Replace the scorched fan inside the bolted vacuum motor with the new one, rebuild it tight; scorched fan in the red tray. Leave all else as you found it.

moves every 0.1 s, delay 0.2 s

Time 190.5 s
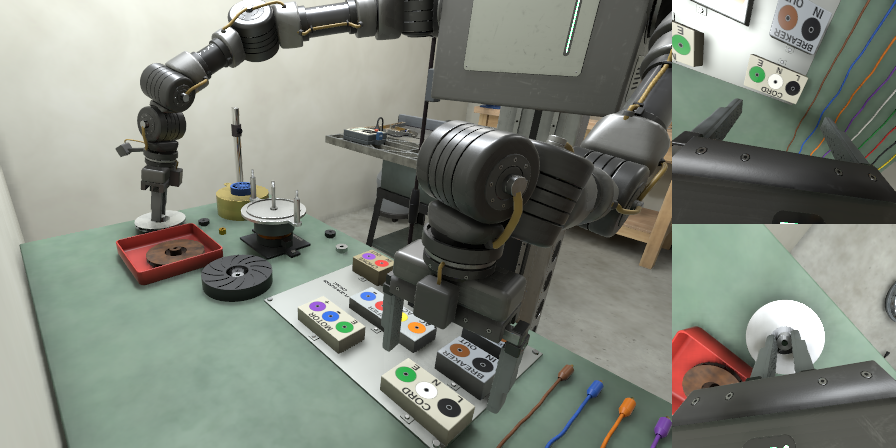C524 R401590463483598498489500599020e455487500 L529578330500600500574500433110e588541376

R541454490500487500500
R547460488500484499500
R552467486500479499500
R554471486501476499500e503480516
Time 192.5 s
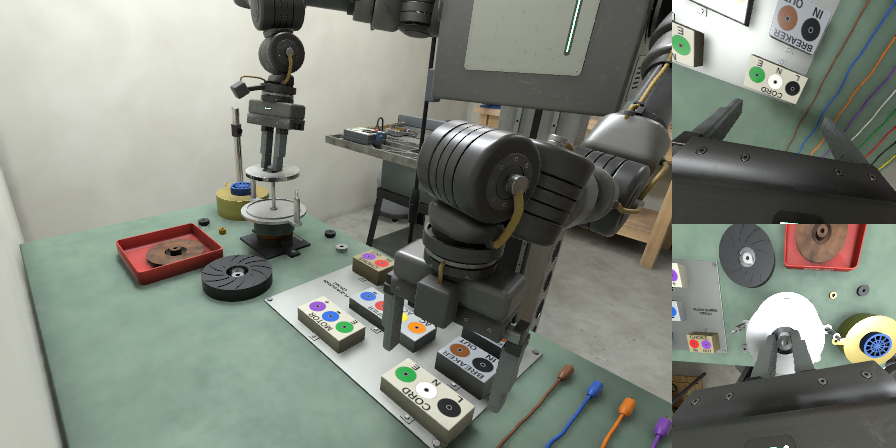C524 R470558447491598485417500556020e455467509 L530578330500600500574500433110e588541376

Re501495497
hold
hold
hold
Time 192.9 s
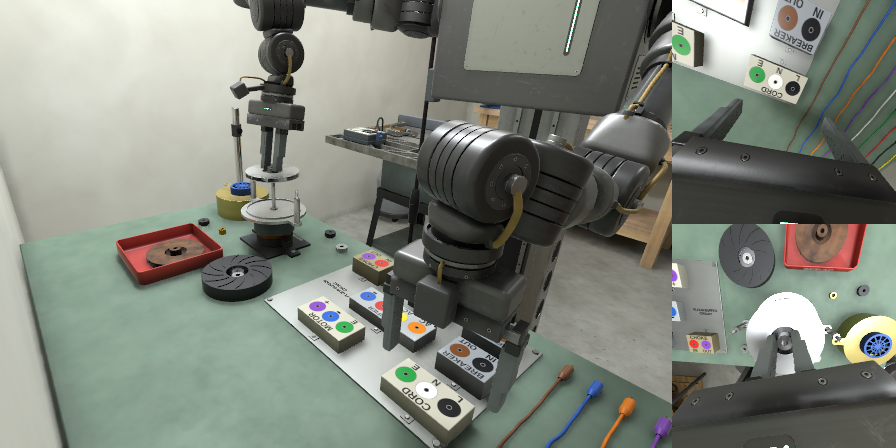C524 R470558447491598485417500556020e455466509 L529578330500600500574500433110e588542376

R500503500
R500507500
R500509500
R500508500
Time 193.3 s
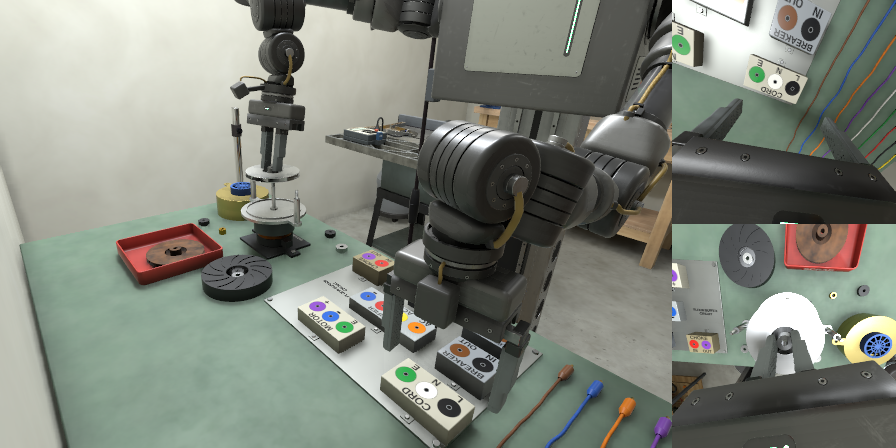C524 R470559447491599485417500556020e455467508 L530578330500600500574500433110e588542376

R500507500
R501506500
R501504500
hold
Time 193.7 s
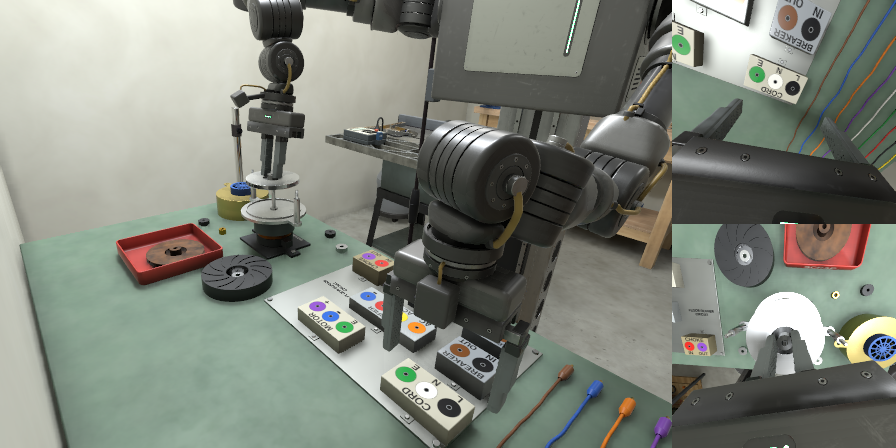C524 R470562447491599485417500556020e454469508 L530578330500600500574500433110e588542376

hold
hold
R500508500
R500517500
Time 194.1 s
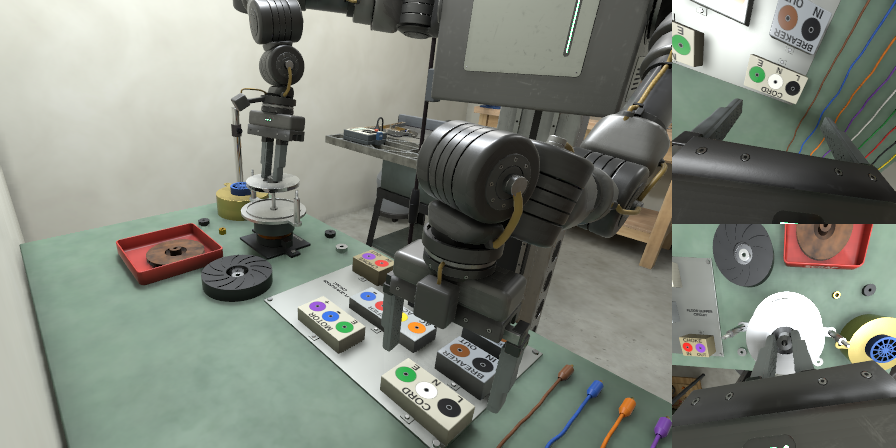C524 R470563447491598485417500556020e454469508 L529578330500600500574500433110e588542376

R500525500
R500529500
R500522500
R501513500
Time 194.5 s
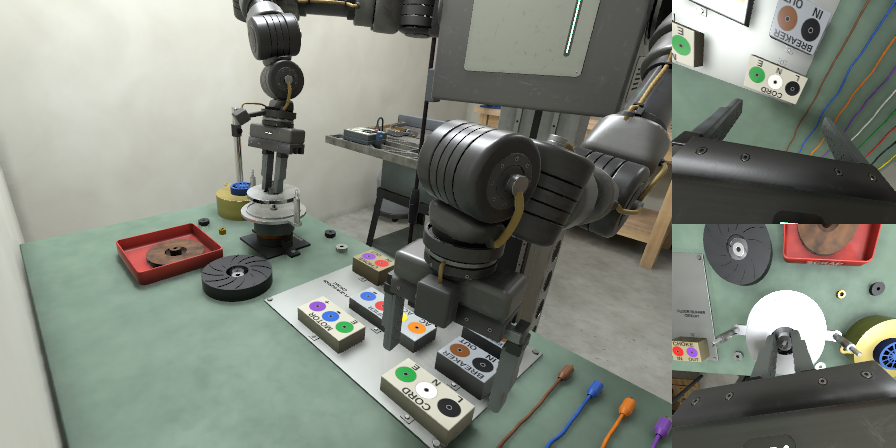C524 R470573447491599486417500556020e454476506 L530578330500600500574500433110e588542376

R501505500
hold
hold
R500500500500500500513
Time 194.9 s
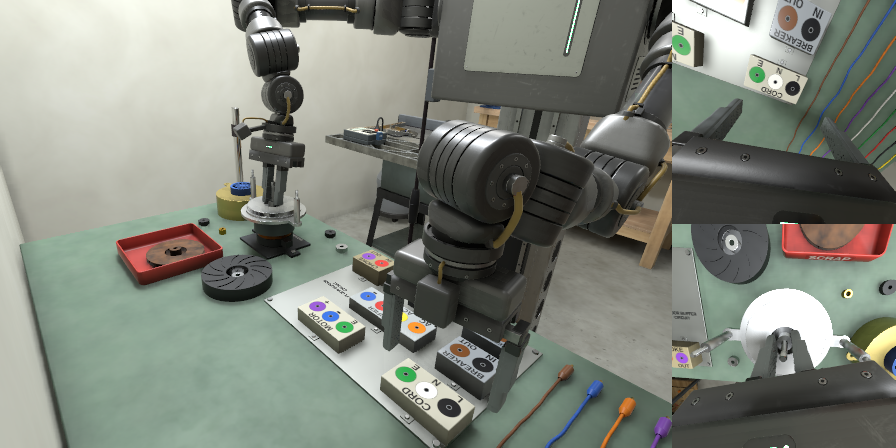C524 R470576447491598485417500556020e454478506 L530578330500600500574500433110e588542376

hold
hold
hold
R500499500
R500494500
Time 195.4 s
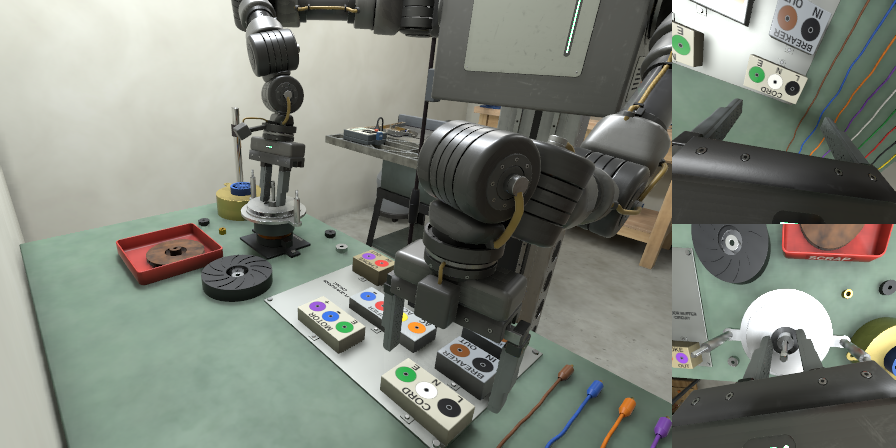C524 R470576447491598485417500556033e454478506 L530578330500600500574500433110e588542376

R500487500
R500477500
R501470499
R500471496
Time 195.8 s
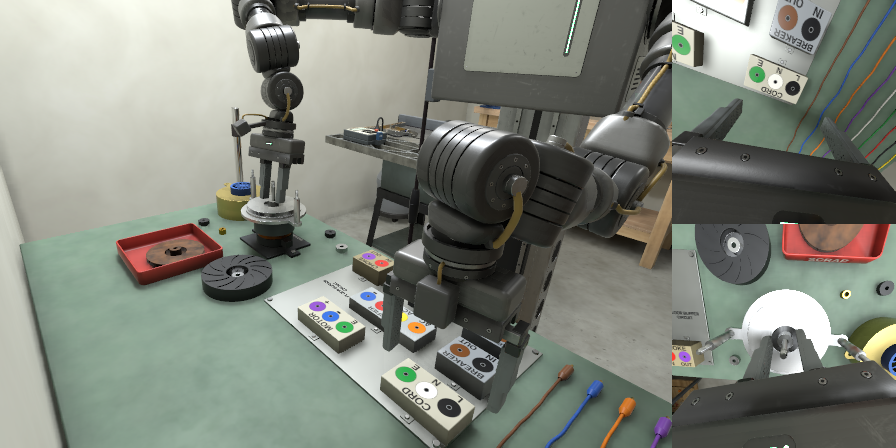C524 R470573447491598485417500556033e454475507 L529578330500600500574500433110e588542376

R497480490501500500500e501483490
R493495476502500499500
R489509462503500498500
R488521453504500497500
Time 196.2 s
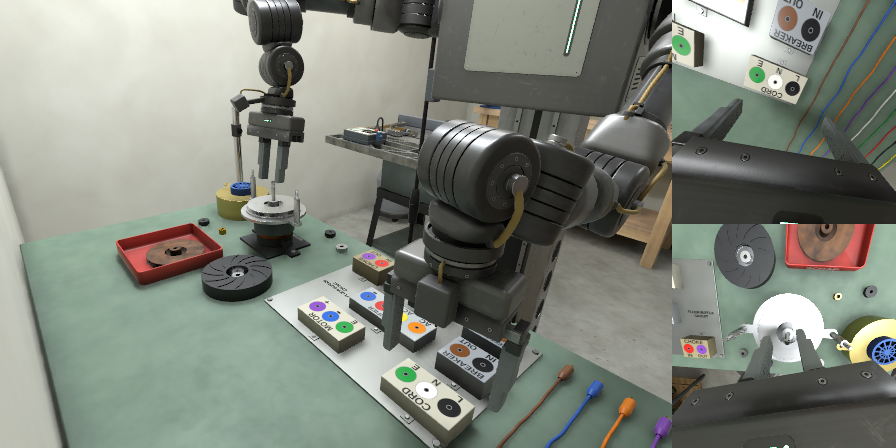C524 R469562444491599486417500556033e454469503 L530578330500600500574500433110e588541376

R487527450505500497500
R487532451505500497500
R488534455505500497500
R489535459505500497500
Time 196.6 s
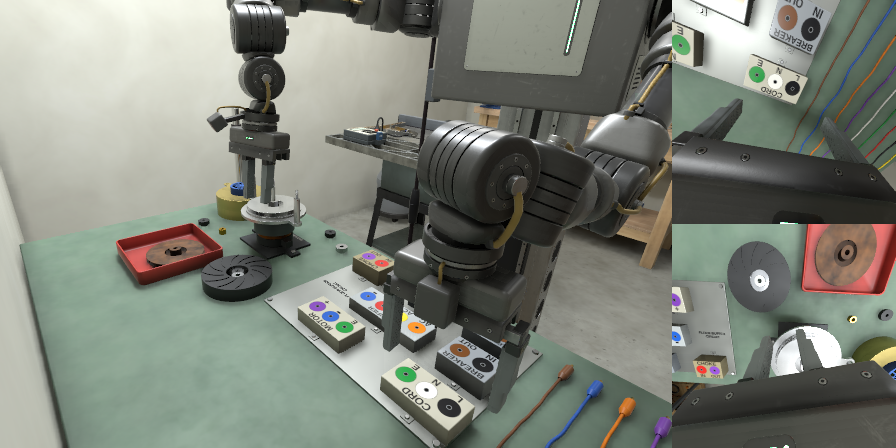C524 R464572424495600493417500556033e457475480 L529578330500600500574500433110e588541376

R491535464504500498500
R494529476502500499500
R496520488501500499500
R498509496
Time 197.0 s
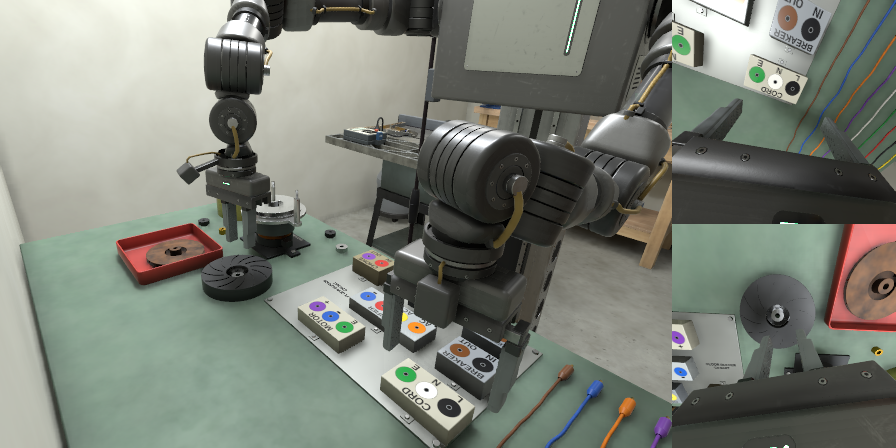C524 R460586408500600500417500556033e466486460 L530578330500600500574500433110e588541376

R500503500
hold
hold
R500500500500500501475
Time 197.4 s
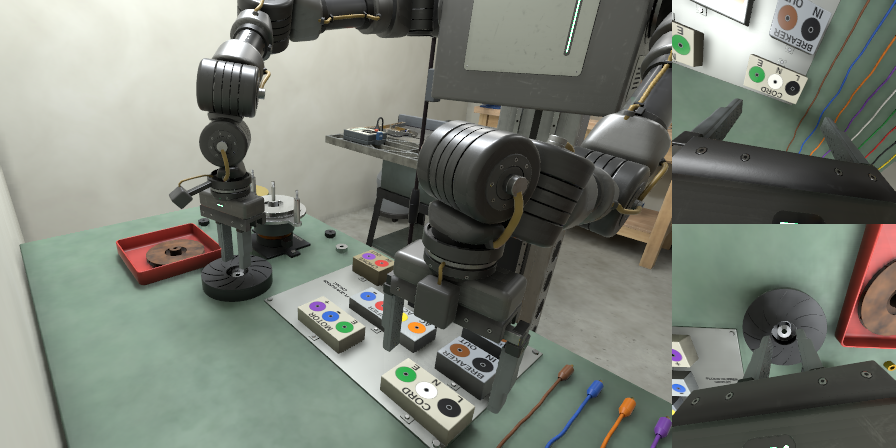C524 R459590406501600500417500556033e467488458 L530578330500600500574500433110e588541376

hold
R500499501500500500500
hold
R500500500
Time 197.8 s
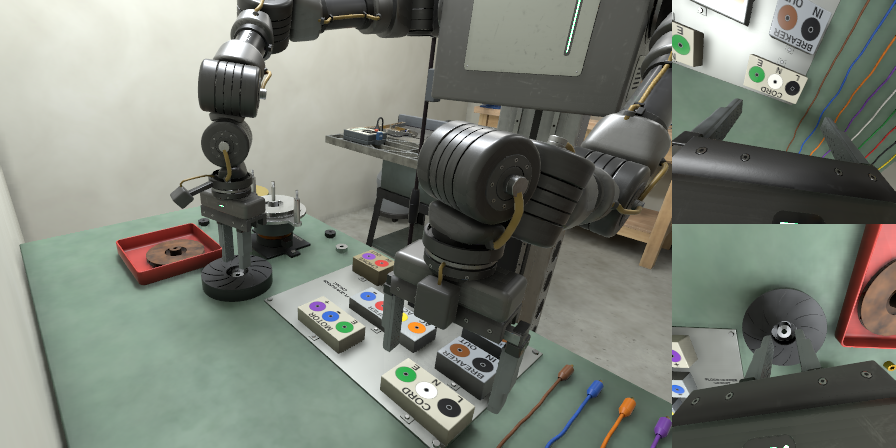C524 R459590406500600500417500556016e467488458 L530578330500600500574500433110e588541376

hold
R500501500
R500506500
R500511500
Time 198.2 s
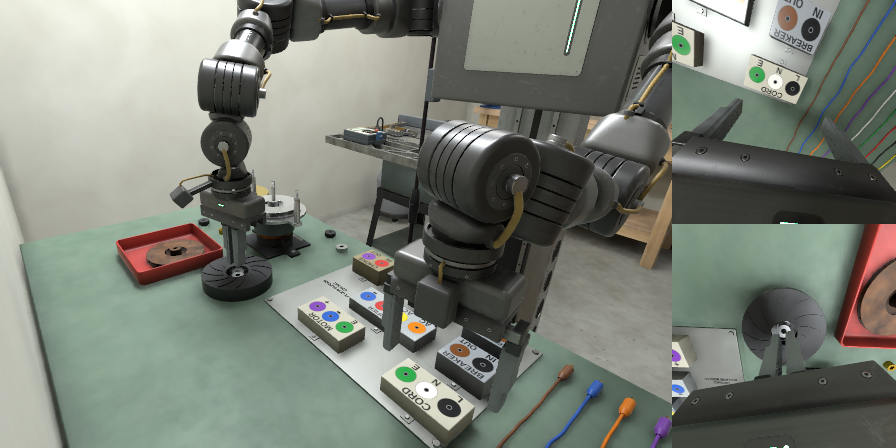C524 R459590406500600500417500556007e467488458 L530578330500600500574500433110e588541376

R501512500
R501509500
R500505500
hold
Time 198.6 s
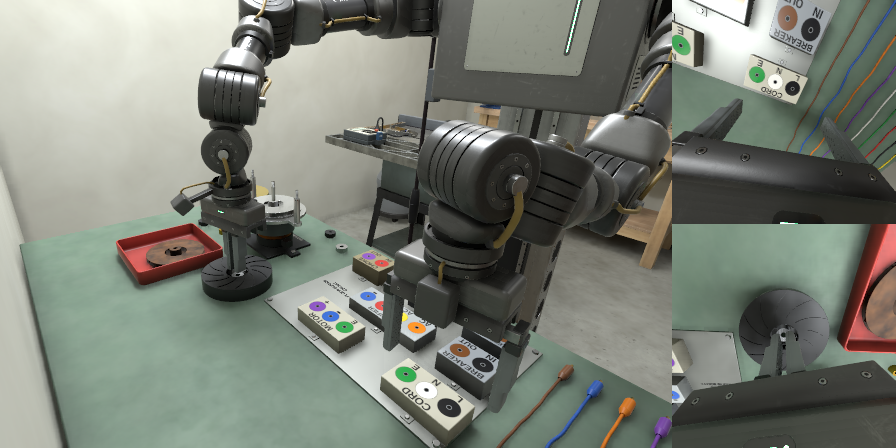C524 R459594406500600500417500556007e468491457 L530578330500600500574500433110e588541376

hold
hold
hold
R500500500500500500512
hold
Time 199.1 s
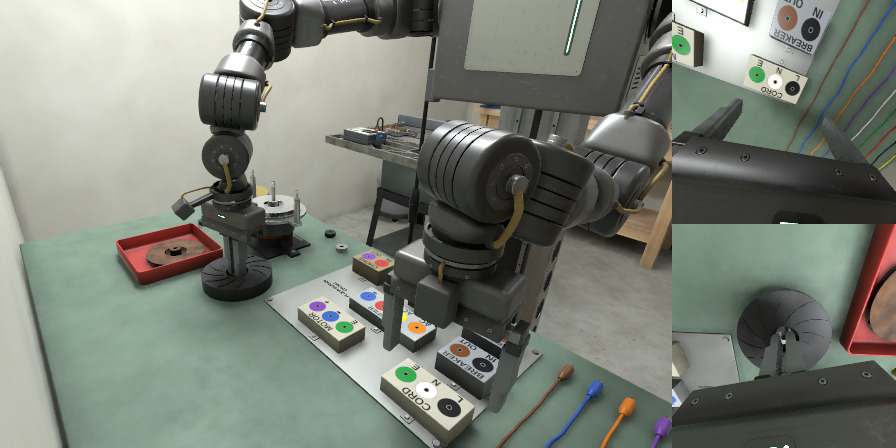C524 R459595406500600500417500556007e468492457 L530578330500600500574500433110e588541376

hold
hold
R500499500
R500495500
R500488500
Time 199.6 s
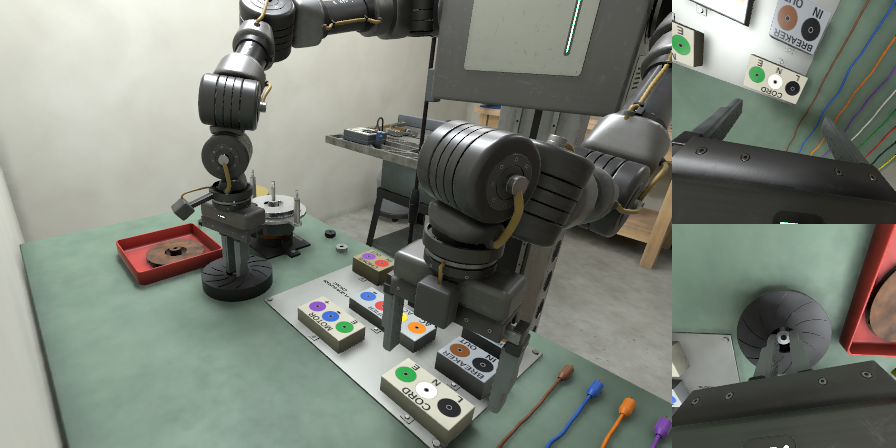C524 R459595406500600500417500556016e468492457 L530578330500600500574500433110e588541376

R501475502e494479505
R502462504
R503450511
R505445519
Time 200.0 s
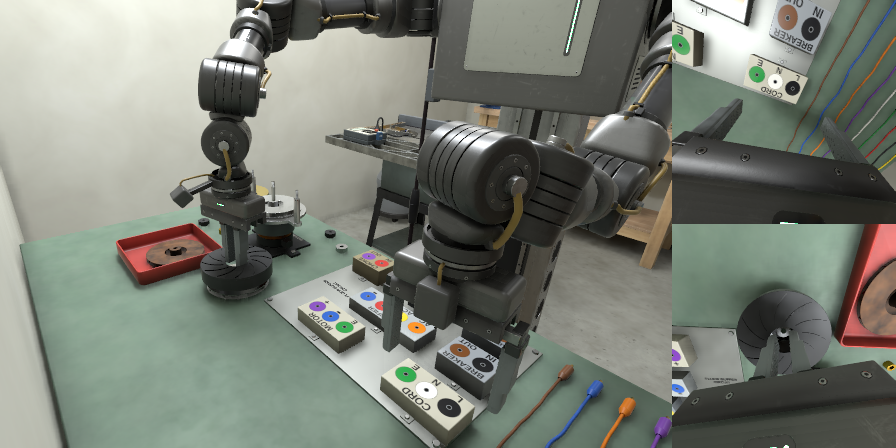C524 R459585407500600500417500556016e466484459 L529578330500600500574500433110e588542376

R507445528
R510450535
R512456541
R513462547e492468546
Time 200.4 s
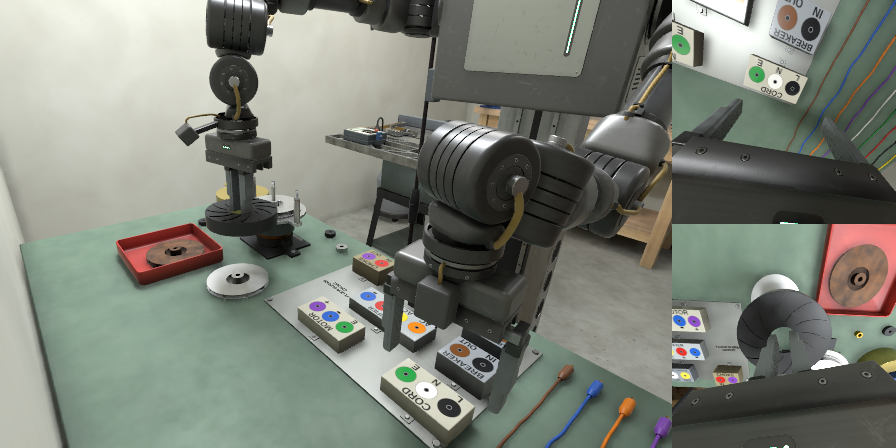C524 R462563417499600499417500556016e460469473 L530578330500600500574500433110e588542376

R515470552e495469548
R516479554e496479549
R514493546
R509506534
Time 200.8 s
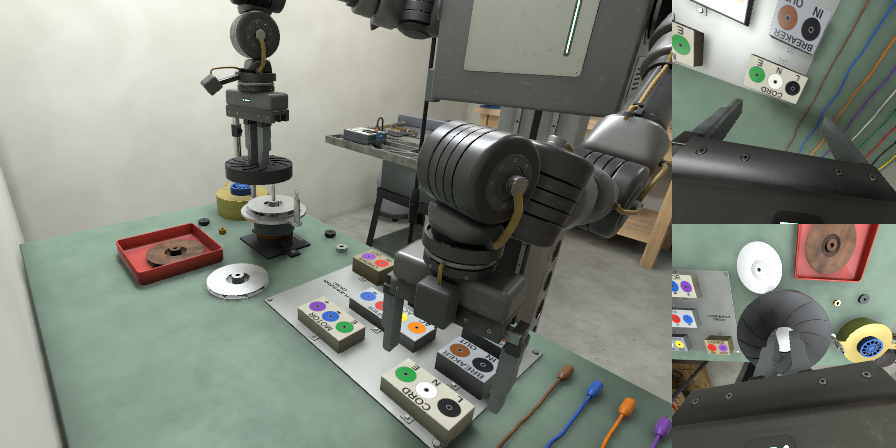C524 R468550438499600499417500556016e457458494 L530578330500600500574500433110e588541376

R505520519
R502530506
R501536500
R500535499
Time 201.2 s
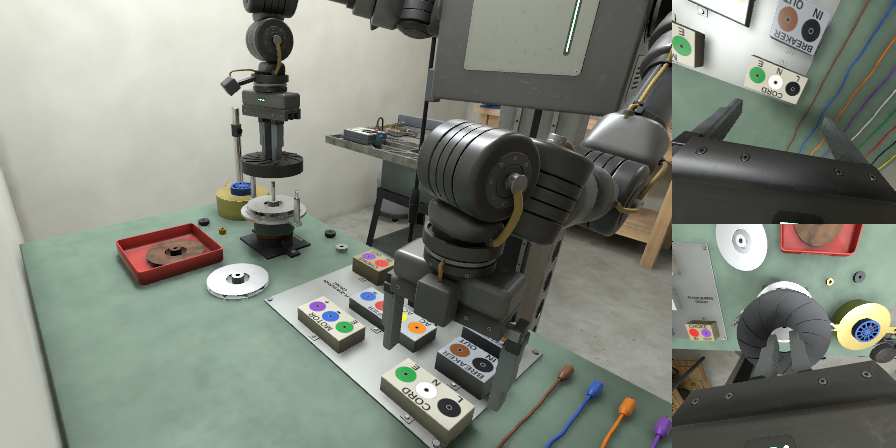C524 R470557448500600500417500556016e455462501 L529578330500600500574500433110e588541376

R500528500
R500520501
R501511501
hold
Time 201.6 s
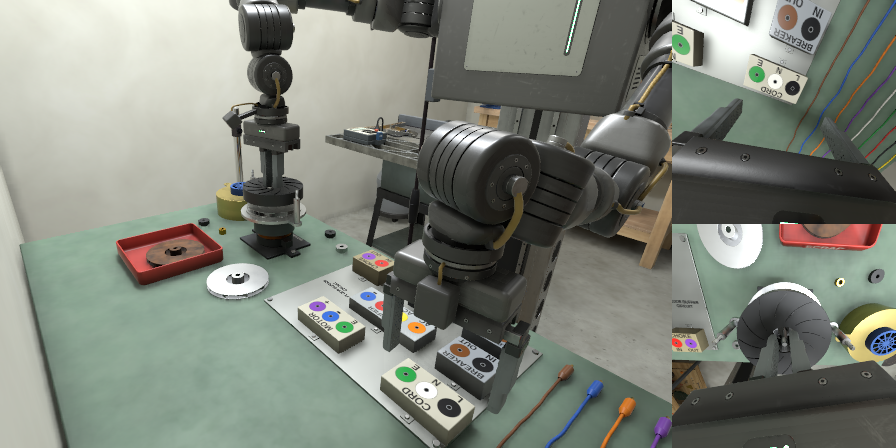C524 R470569448500600500417500556016e454471498 L529578330500600500574500433110e588541376

hold
hold
hold
hold
R500499500
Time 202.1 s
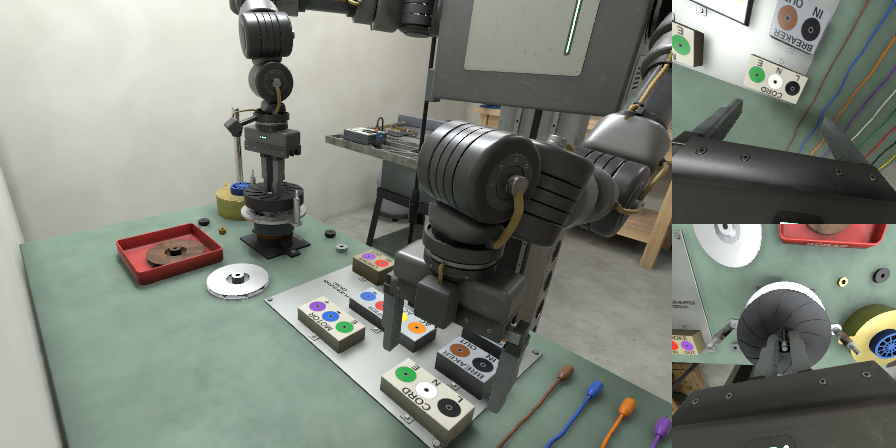C524 R470570448500600500417500556016e454471498 L529578330500600500574500433110e588541376

hold
R500499500
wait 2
R500500500
R500502500
R500505500
R500509500
R500510500
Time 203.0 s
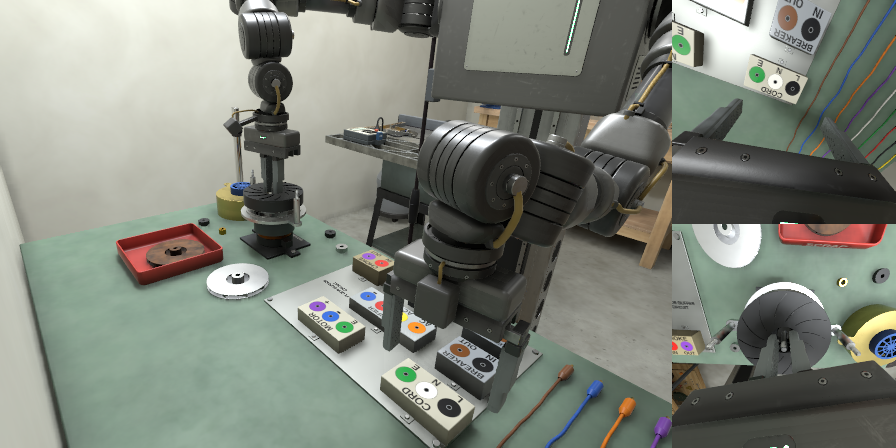C524 R470571448500600500417500556016e454472498 L530578330500600500574500433110e588541376

R500510500
hold
hold
hold
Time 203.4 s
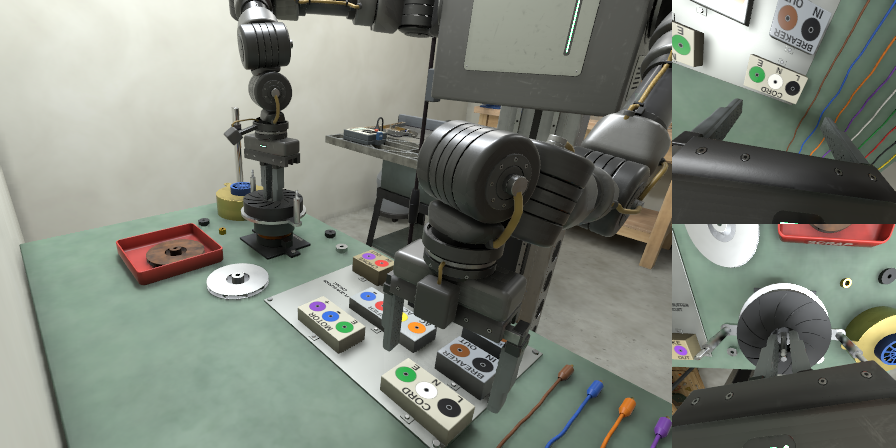C524 R470575448500600500417500556016e454474498 L530578330500600500574500433110e588541376

R500500500500500500494
hold
R500500500500500500494
hold
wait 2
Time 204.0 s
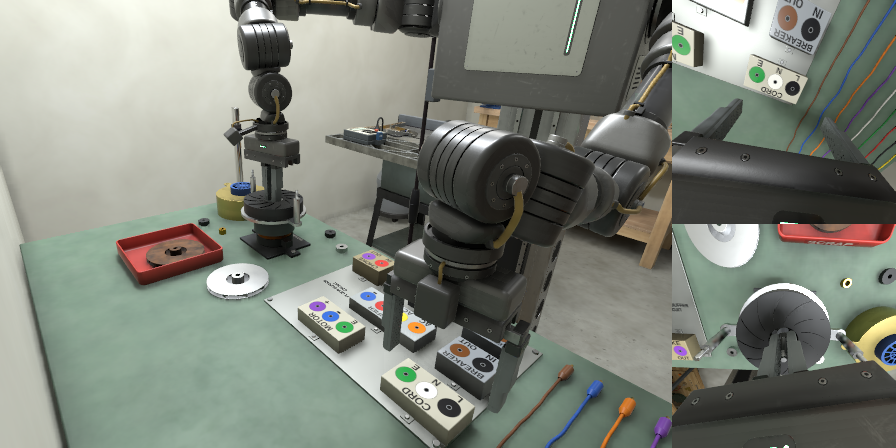C524 R470575448500600500417500556010e454474498 L530578330500600500574500433110e588541376

R500497500
R501491500
R501481500
R501472500
R499468500
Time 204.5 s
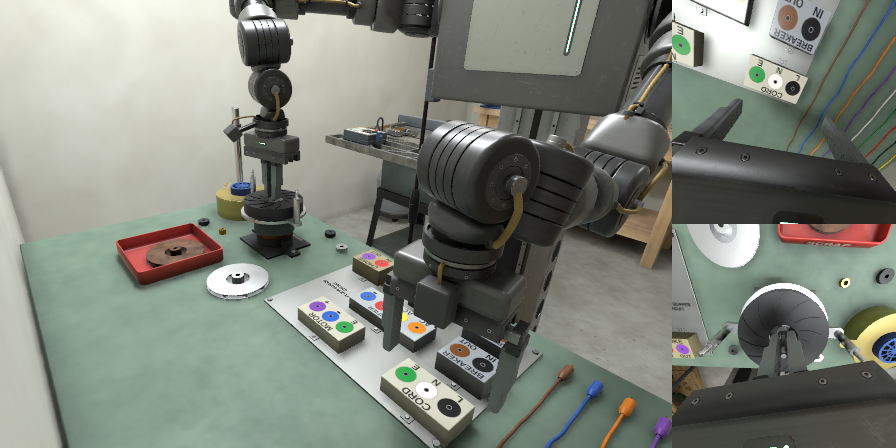C524 R470571448500600500417500556010e454472498 L529578330500600500574500433110e588541376

R498469501500501500500
R489480504500505500500
R475497508500510500500
R463514512500517500500
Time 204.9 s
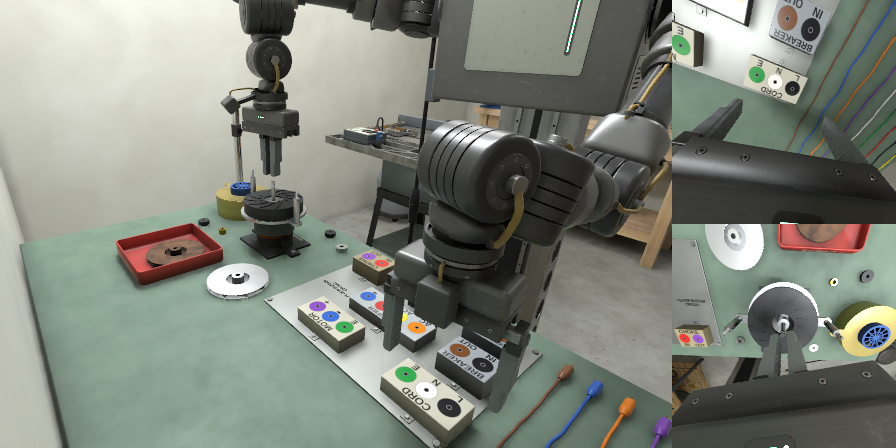C524 R468559448500600500419500559010e455465502 L530578330500600500574500433110e588541376

R456528515500525500500
R456537515500531500500
R459543514500536500500e499525503
R466547511500535500500e499525496
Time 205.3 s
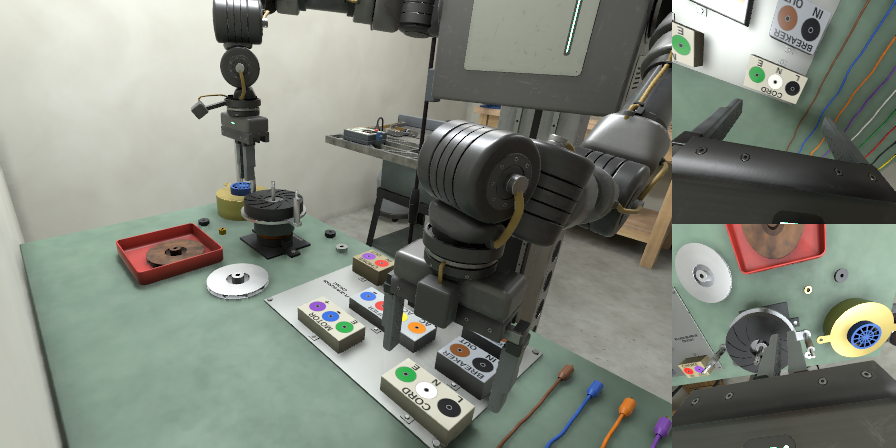C524 R451569454500600500443500582010e454472508 L529578330500600500574500433110e588541376

R474548508500529501500
R483542506500522501500
R492530503500514501500
R497517501500508501500
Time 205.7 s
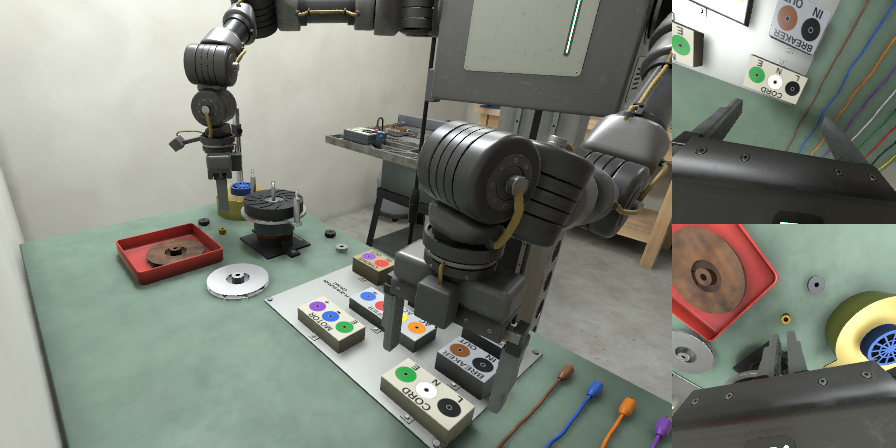C524 R439588458501600500483500599010e454483506 L530578330500600500574500433110e588542376

R500507499
hold
hold
hold
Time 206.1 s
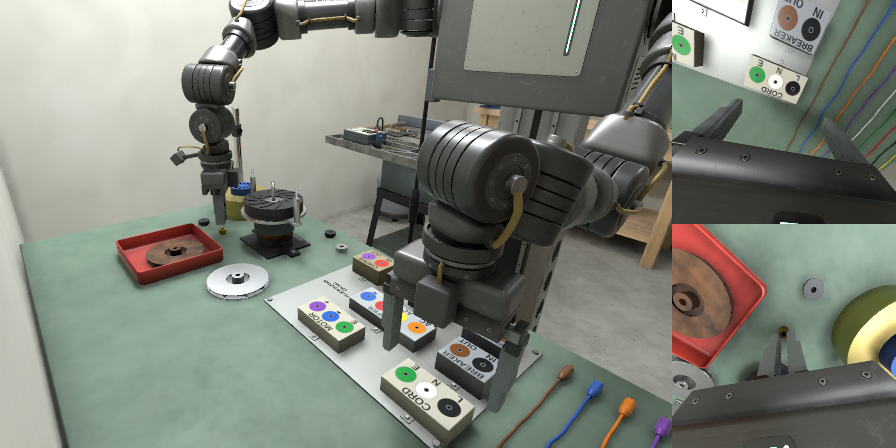C524 R439593458500600500490500600010e454487504 L530578330500600500574500433110e588542376

R500499501500500500522
hold
hold
hold
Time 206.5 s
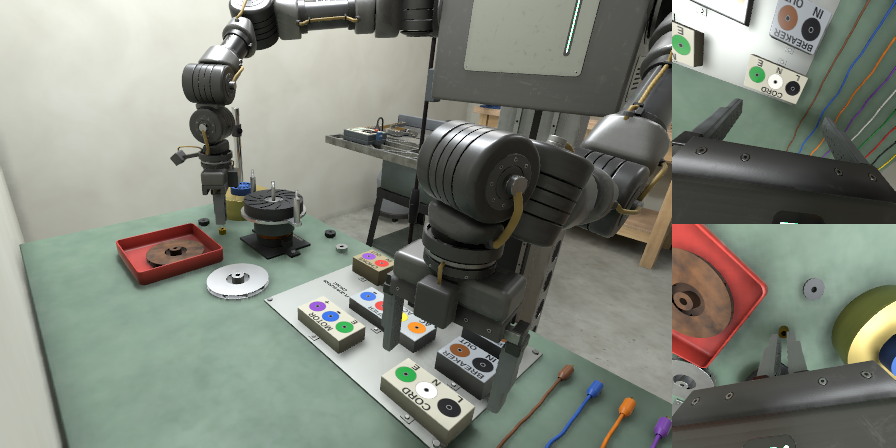C524 R439593458500600500490500600021e454486505 L529578330500600500574500433110e588542376

hold
hold
R500504500
R500510500
R500514500
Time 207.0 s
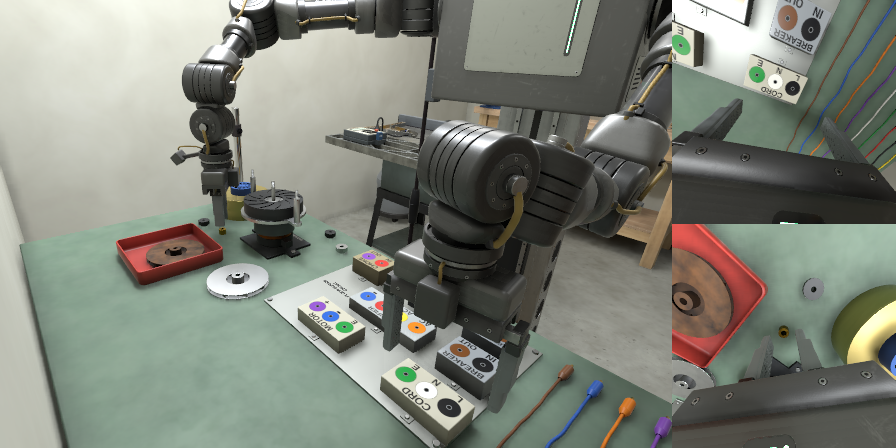C524 R439593458500600500490500600032e454487504 L530578330500600500574500433110e588542376

R501513500
R501508499
R500503500
hold
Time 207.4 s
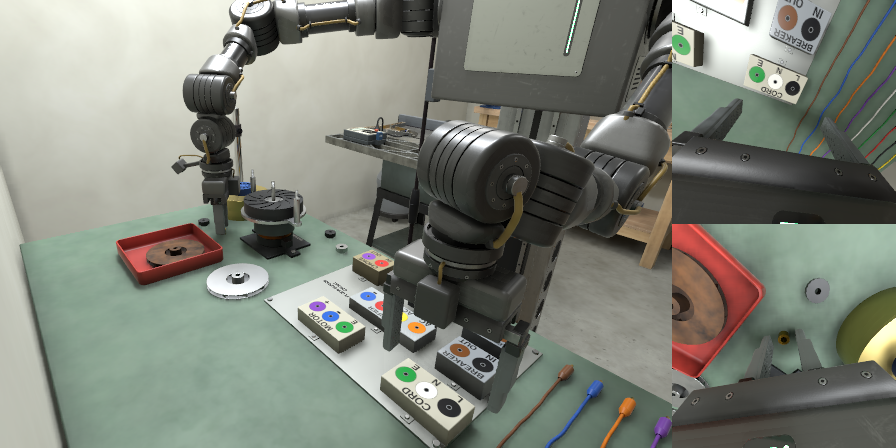C524 R439598458500600500490500600032e455490503 L529578330500600500574500433110e588542376

hold
R501500500
hold
hold
hold
R501500500
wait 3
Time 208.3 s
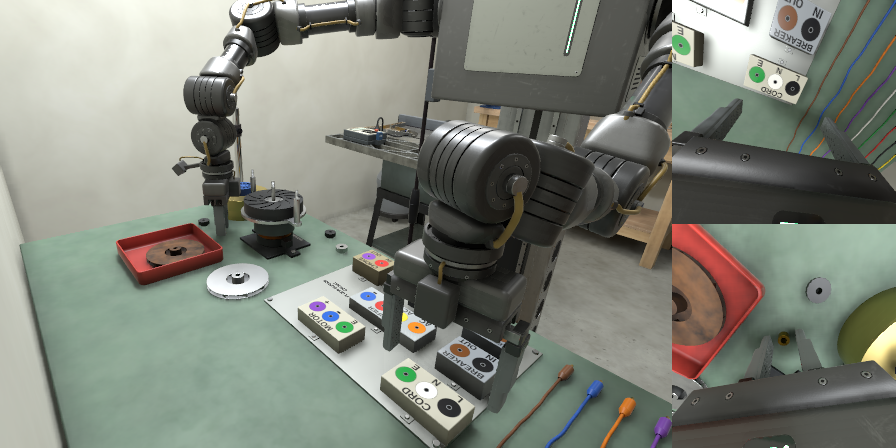C524 R439599458500600500490500599032e455490503 L530578330500600500574500433110e588542376

R500500500500500500468
hold
hold
hold
hold
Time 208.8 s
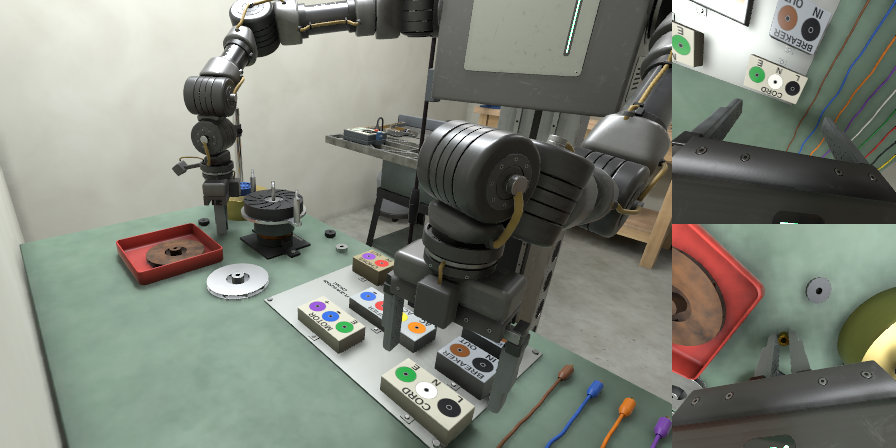C524 R439599458500600500490500599014e455490503 L530578330500600500574500433110e588542376

hold
R500498499
R500494499
R501485500
R502475500
R506465498
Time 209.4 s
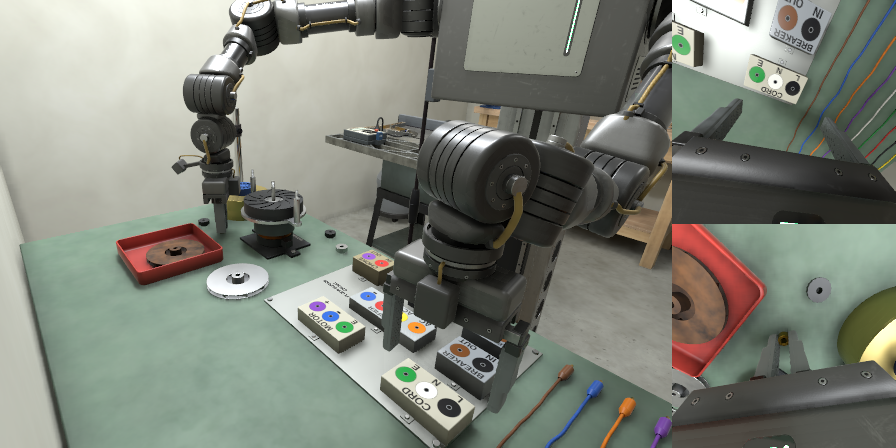C524 R439596458500600500490500599014e455489504 L529578330500600500574500433110e588542376

R513456497
R521451494e499471509
R528453491
R534458489
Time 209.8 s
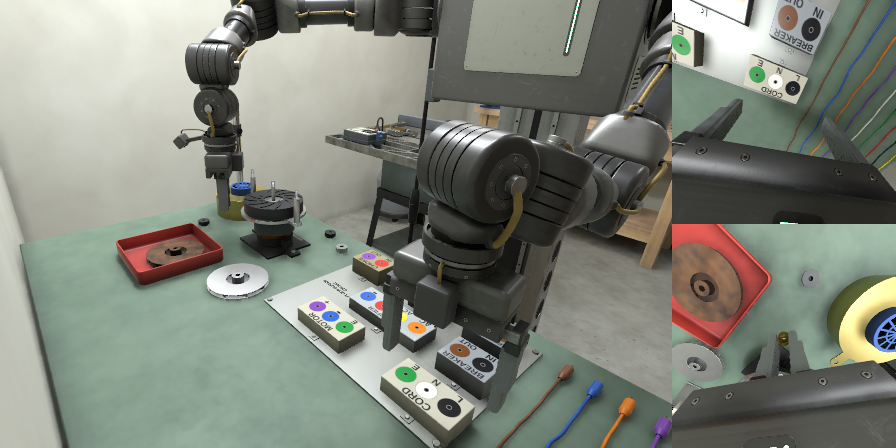C524 R444578456500600500490500600014e454479508 L529578330500600500574500433110e588542376

R539463487
R542469486
R542476486500500499500e501479485
R535486489e502481482
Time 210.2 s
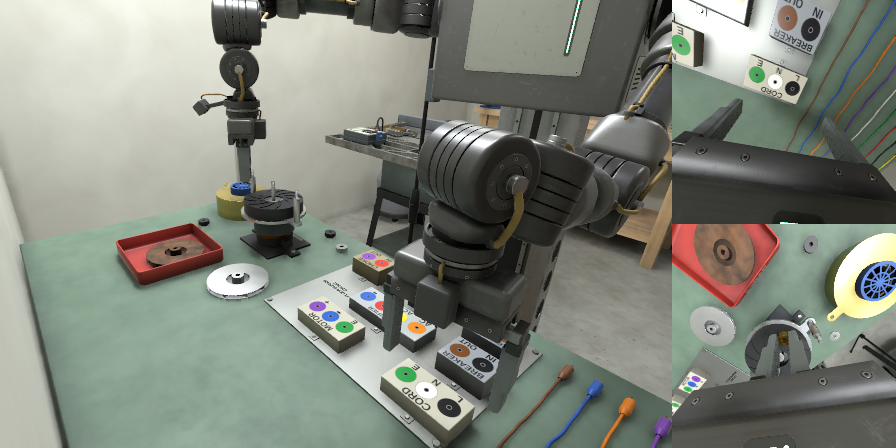C524 R460562451499600500490500600014e454471507 L530578330500600500574500433110e588542376

R524496493e501489487
R513502496e500500492
Re500501497
hold
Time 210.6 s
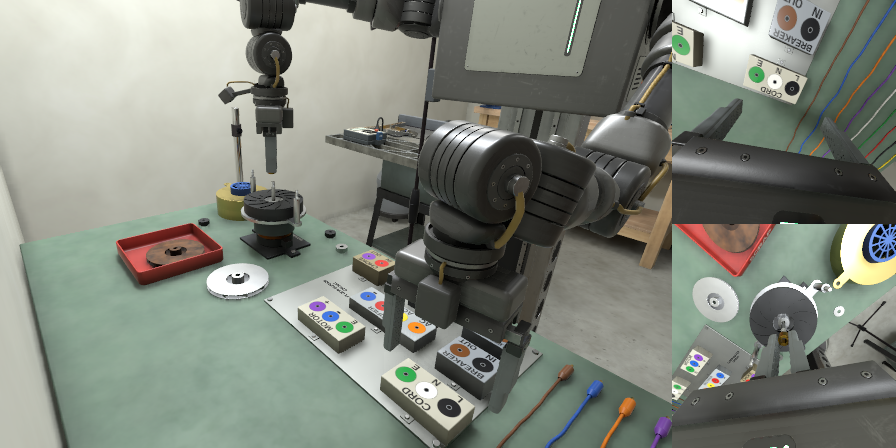C524 R471559448500600500490500600014e455466501 L530578330500600500574500433110e588541376

hold
hold
R501503500
R500507500
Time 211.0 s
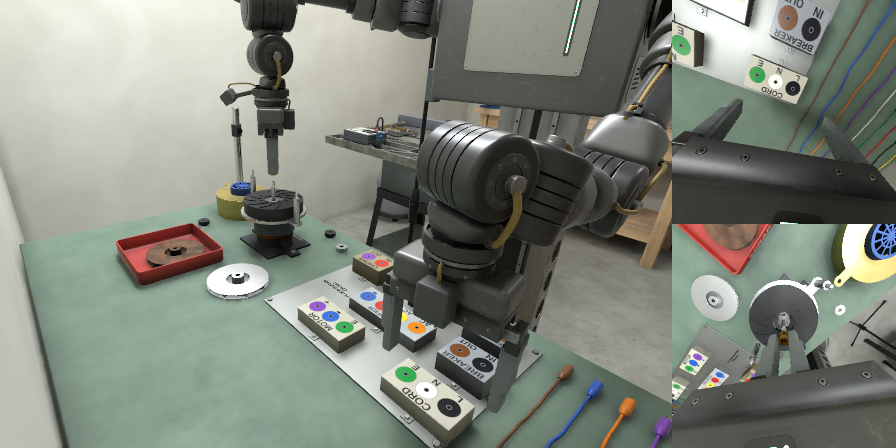C524 R471559448500600500490500600014e455466501 L530578330500600500574500433110e588542376

R500509500
R500509500
R500508500
R500507500
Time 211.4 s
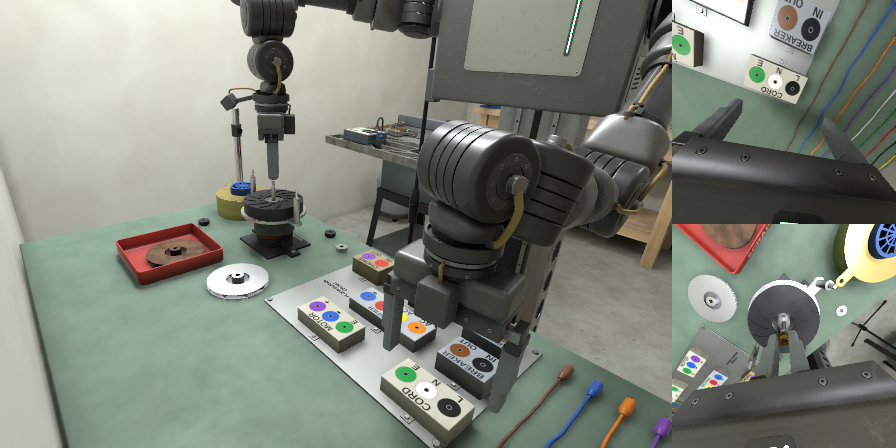C524 R471563448500600500490500600014e455468501 L529578330500600500574500433110e588542376

hold
hold
hold
R500506500
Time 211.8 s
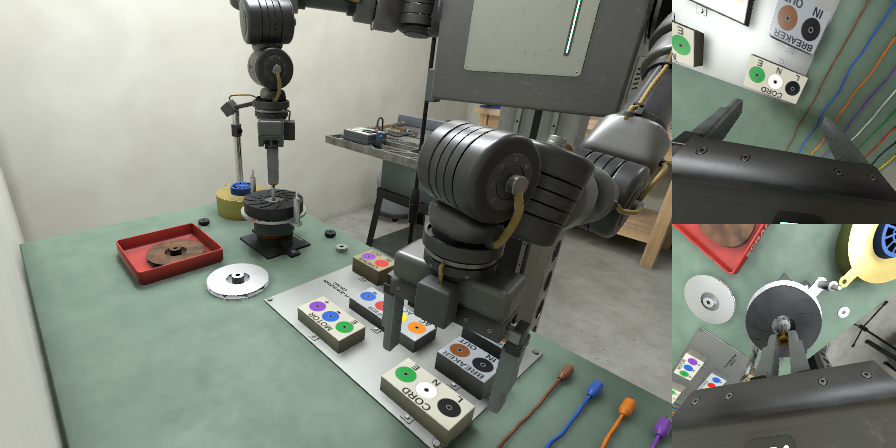C524 R471565448500600500490500599014e454469500 L530578330500600500574500433110e588542376

R500512500
R500517500
R501519500
R501516500
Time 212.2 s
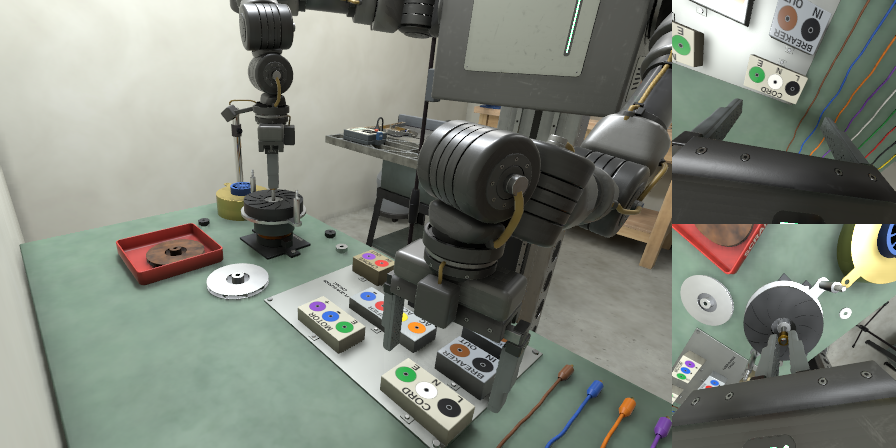C524 R470569448500600500490500600014e454472499 L530578330500600500574500433110e588542376

R500510500
hold
R501501500
hold
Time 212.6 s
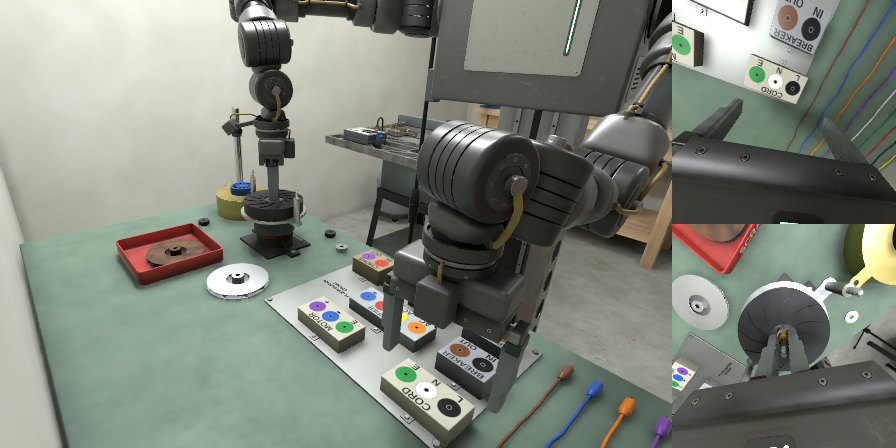C524 R470574448500600500490500599014e454475499 L530578330500600500574500433110e588542376

hold
R500501500500500500526
hold
hold
hold
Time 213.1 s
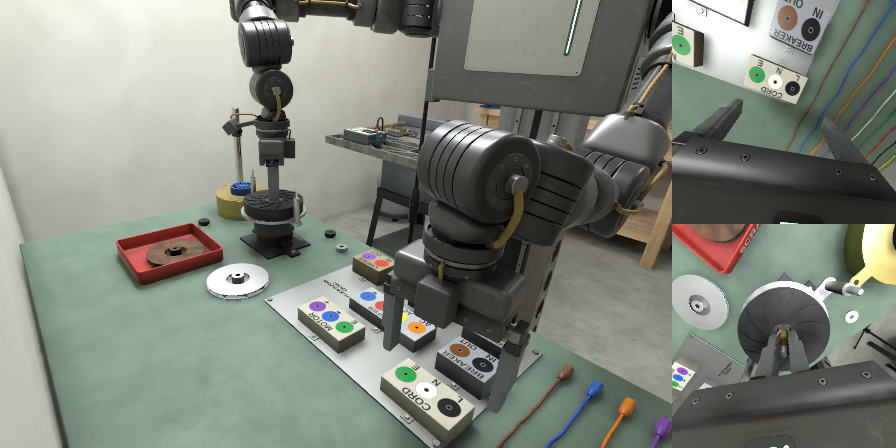C524 R471574448500600500490500600022e454475499 L530578330500600500574500433110e588542376

hold
hold
R500497501
R500491501
R500482500
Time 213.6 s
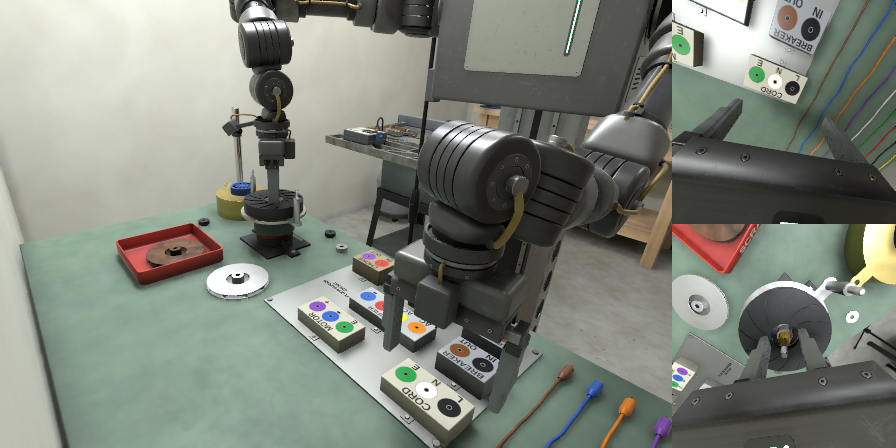C524 R471574448500600500490500600040e454475499 L530578330500600500574500433110e588542376

R501472499
R499470493e502479497
R496476484
R491488470
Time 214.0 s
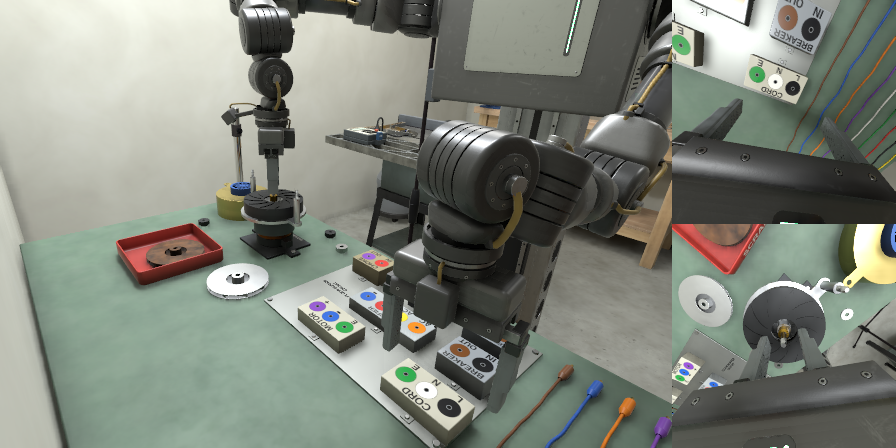C524 R471565448500600500490500600040e454469500 L529578330500600500574500433110e588541376

R488504457
R486517449
R486526449
R486532451
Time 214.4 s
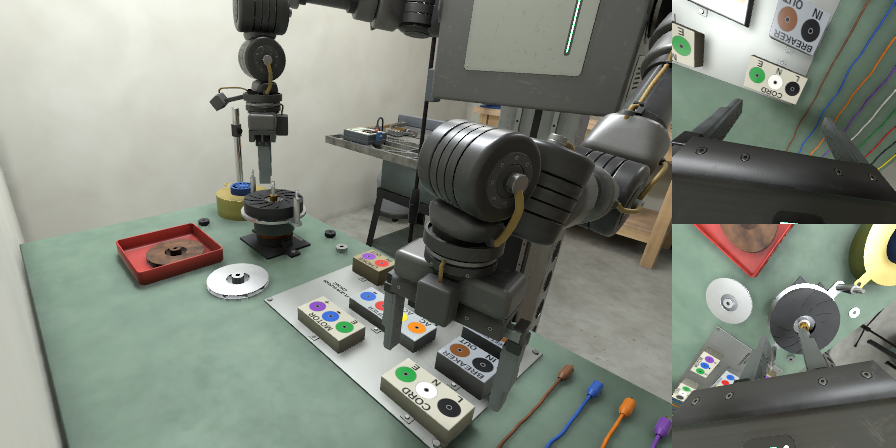C524 R467562434500600500490500600040e456469485 L530578330500600500574500433110e588541376

R487538455e514525452
R489541463e516527457
R491544471
R494540480
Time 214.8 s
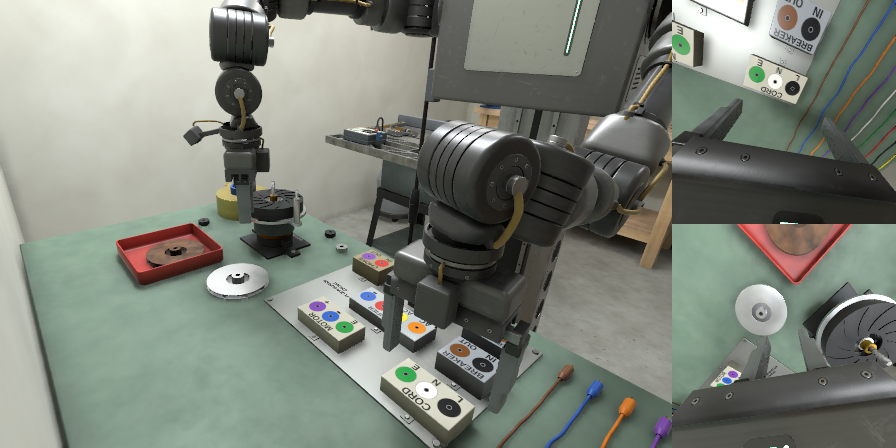C524 R461577414501600500490500600040e463479465 L530578330500600500574500433110e588542376

R497529491
R499516497
R500507500
hold
